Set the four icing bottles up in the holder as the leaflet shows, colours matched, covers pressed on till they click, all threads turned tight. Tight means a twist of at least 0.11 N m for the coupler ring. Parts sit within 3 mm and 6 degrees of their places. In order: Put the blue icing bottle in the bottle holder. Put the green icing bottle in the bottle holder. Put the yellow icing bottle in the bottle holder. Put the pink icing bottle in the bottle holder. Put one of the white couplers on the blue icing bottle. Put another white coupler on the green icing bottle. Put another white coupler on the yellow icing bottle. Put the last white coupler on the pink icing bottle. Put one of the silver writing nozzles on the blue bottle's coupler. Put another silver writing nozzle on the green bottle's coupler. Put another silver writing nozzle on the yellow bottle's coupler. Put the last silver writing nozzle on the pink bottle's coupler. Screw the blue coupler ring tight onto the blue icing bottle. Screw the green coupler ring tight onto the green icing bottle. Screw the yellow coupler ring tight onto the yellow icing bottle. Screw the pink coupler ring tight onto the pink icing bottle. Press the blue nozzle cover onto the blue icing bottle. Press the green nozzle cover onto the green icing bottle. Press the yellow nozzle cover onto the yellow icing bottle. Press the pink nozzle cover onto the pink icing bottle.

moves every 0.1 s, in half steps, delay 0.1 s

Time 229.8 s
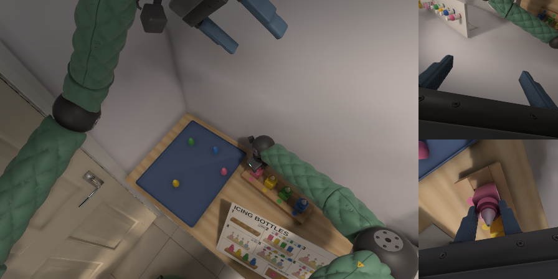C560 R539768360500600500586500552035e582651256 L513566330572567481452568556110e399629346

R497498497498616501500
R497498497498614501500
R496498500501614502500e492512512
R497498499501612502500
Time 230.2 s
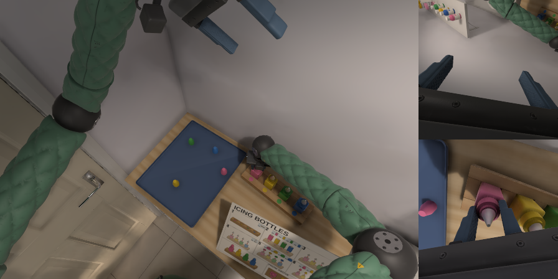C560 R539768360501600500596499471035e582652256 L513566330572567481452568556110e399629346

R497498499501616502500
R497498499501612502500
R496498500500598500500e491516510
R496498500500580500500
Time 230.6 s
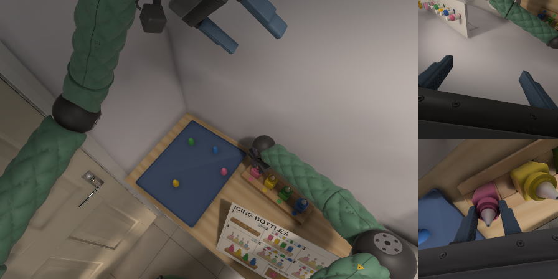C560 R539768360500600500545500411035e582653255 L513566330572567481452568556110e399629346

R496498500502560499500
R497498499503546501500
R497498499501532502500e492506514
R497496499500524500500
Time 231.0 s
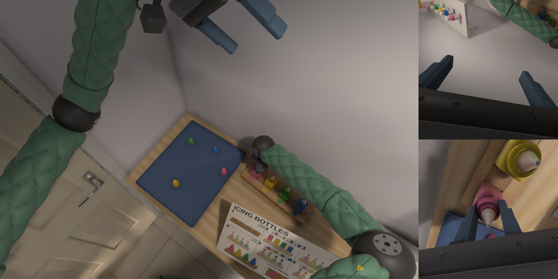C560 R539768360500600500499500400035e582654255 L513566330572567481452568556110e399629346

R497496499502520499500
R497496499502518499500
R497496497500518500500
R497496497500518500500
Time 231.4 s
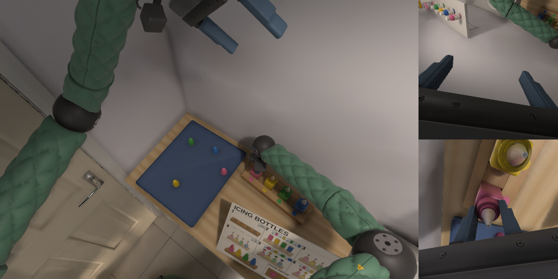C560 R539768360500600500483500401035e582654255 L513566330572567481452568556110e399629346

R497496499502520499500
R497496499502520499500
R497496499500520500500
R497496499500520500500
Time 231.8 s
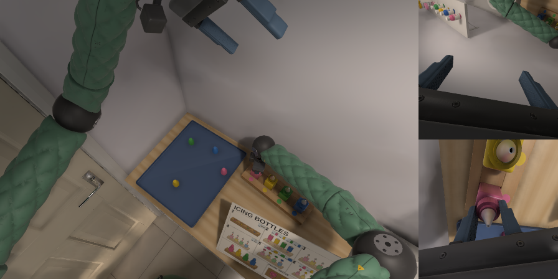C560 R539768360500600500470500405035e583654255 L513566330572567481452568556110e399629346

R497496499500520500500
R497496499502518499500
R497496499502514499500
R497496497500496500500
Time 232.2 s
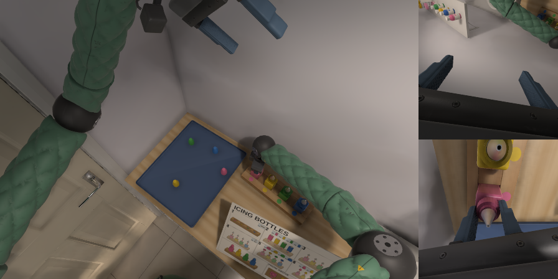C560 R539768360500600500458500409035e583654255 L513566330572567481452568556110e399629346

hold
L495498498
hold
hold
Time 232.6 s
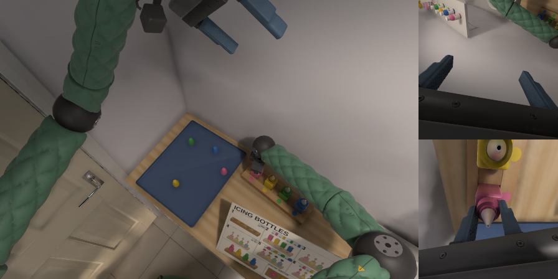C560 R539768360500600500459500409035e583655255 L513566330572567481452568556110e399629346

R497496499500500500511
hold
hold
hold
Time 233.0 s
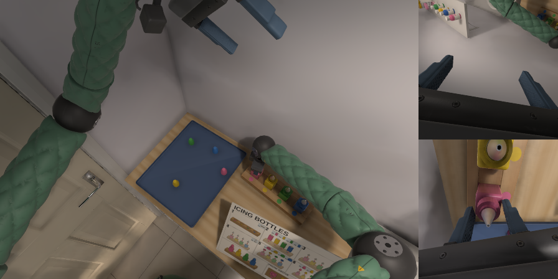C560 R539768360500600500459500409046e583655255 L513566330572567481452568556110e399629346

R497492497500490500500
R497486497500474500500
R499474498500450500500
R499464498500422500500e494490513
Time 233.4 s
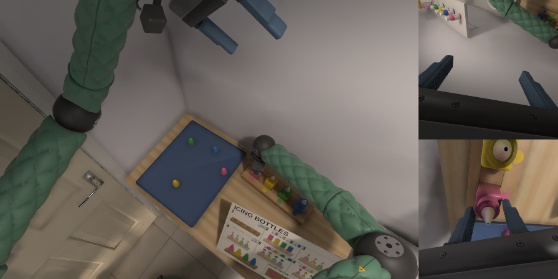C560 R539766360499600500471500404046e583654254 L513566330572567481452568556110e399629346

R497454499500404500500e495486510
R495452498500396500500e495486510
R493452498500394500500e495488510
R491458499500394500500e493490516
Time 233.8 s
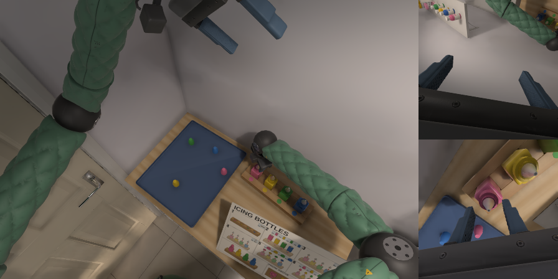C560 R538757360499600500547500412046e584648253 L513566330572567481452568556110e399629346

R483460507500392500497e489490521
R472468511500394500500e484496530
R455478517500394500500e479500538
R439488524500392500500e468506555
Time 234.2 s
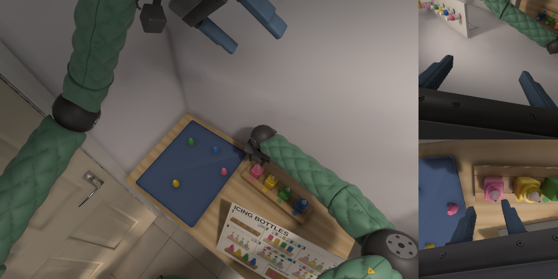C560 R535751362500600499592500461043e584646254 L513566330572567481452568556110e399629346

R430492529500392500500e461510565
R425496534500392500500e457512566
R427506533500394500500e455520565
R430514534501394502500e450522569
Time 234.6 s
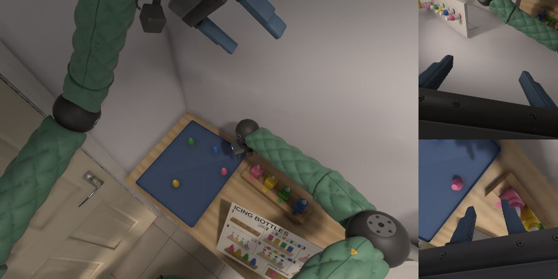C560 R521751368500600499593500537043e578645264 L513566330572567481452568556110e399629346

R434522539501394502500
R435532543503392501500
R437538548502392499500
R440548549500392500500
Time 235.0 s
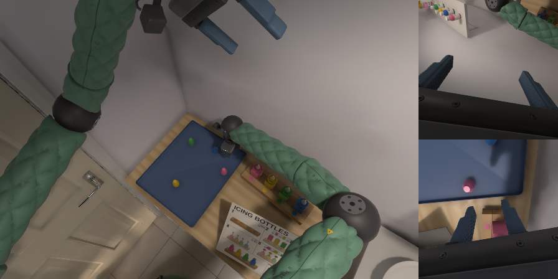C560 R508757377500600500542500591043e569649276 L513566330572567481452568556110e399629346

R441554551500392500500e423548573
R445560552501394502500e423550567
R449556550503400501500
R455550543502412499500
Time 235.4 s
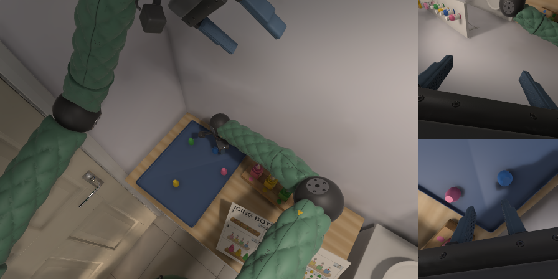C560 R495770390500600499459501591043e553658291 L513566330572567481452568556110e399629346

R463540532502430499500
R476524522502454499500
R485514512500472500500
R493502505500488500500
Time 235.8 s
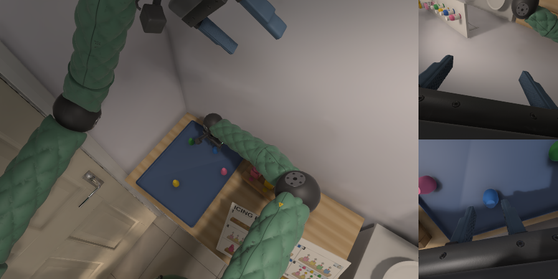C560 R490777395500600499429500571043e546663296 L513566330572567481452568556110e399629346

R496498500
hold
hold
R497510499502500499500
R499526498
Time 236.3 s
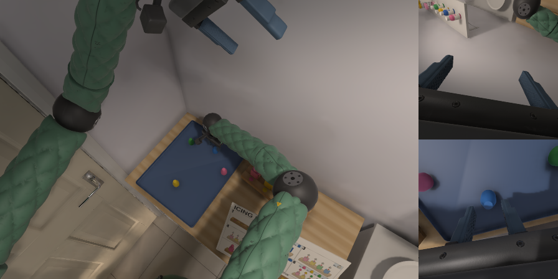C560 R489778395500600499427500568043e545664296 L513566330572567481452568556110e399629346

R499542498
R499546498 L497496497
R497538497
R497524499
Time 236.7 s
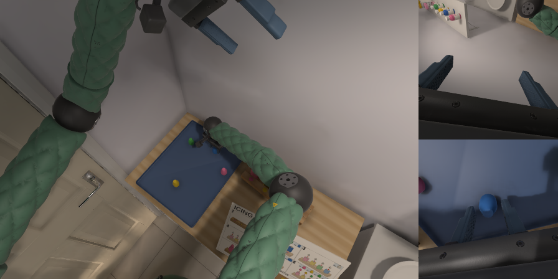C560 R489787395500600500427500568043e542670297 L513566330572567481452568556110e399629346

hold
R499500496
hold
R499496498500500500476
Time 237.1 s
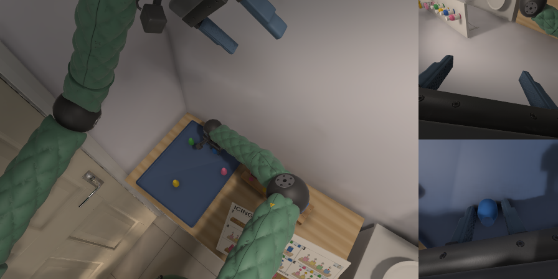C560 R489789395500600500427500568043e542671297 L513566330572567481452568556110e399629346

R497496499
hold
hold
R497494499
